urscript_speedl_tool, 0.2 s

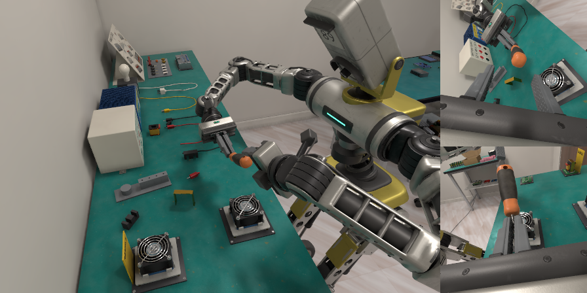R 11 513 667, 37 27 -89, -92 0 -39, 5. L 69 426 509, -32 50 81, 56 78 -27, 60. Base. Camera 694, -2 59 81, 100 3 0

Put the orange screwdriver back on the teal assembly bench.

speedl(in_tool([-0.201, -0.037, -0.135, 0.20, -0.57, -0.12]), a=5) # right
rq_move(254) # right
speedl(in_tool([0.013, 0.054, -0.195, 0.00, 0.00, 0.00]), a=5) # left
rq_move(116) # left
set_base([0.000, 0.000, 0.00])
